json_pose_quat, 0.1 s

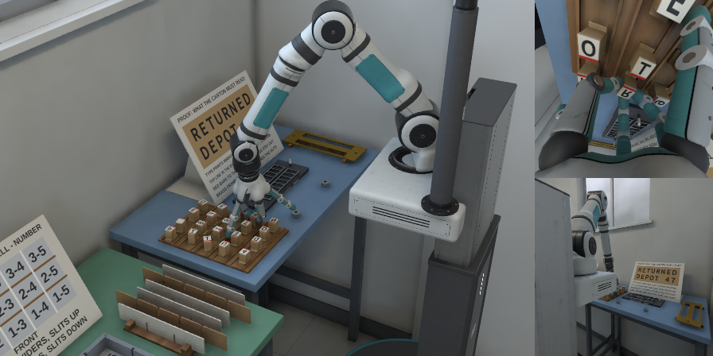R 468 149 42, -3 -19 -98, 81 -58 8, 17, tips 0 -16 147, 102 -33 138, 10 15 147, -9 12 147, -102 -33 139. Base. Camera -392 1678 1220, 41 -76 -51, -88 -47 -1
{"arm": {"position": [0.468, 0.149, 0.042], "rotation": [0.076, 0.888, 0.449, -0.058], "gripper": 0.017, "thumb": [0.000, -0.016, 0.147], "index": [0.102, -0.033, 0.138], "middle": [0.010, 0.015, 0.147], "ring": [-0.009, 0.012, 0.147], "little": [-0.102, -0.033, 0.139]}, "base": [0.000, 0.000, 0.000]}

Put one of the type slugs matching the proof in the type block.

{"arm": {"gripper": 0.002, "thumb": [0.000, -0.009, 0.144], "index": [0.096, -0.031, 0.142], "middle": [0.006, 0.008, 0.143], "ring": [-0.005, 0.009, 0.144], "little": [-0.100, -0.033, 0.140]}}
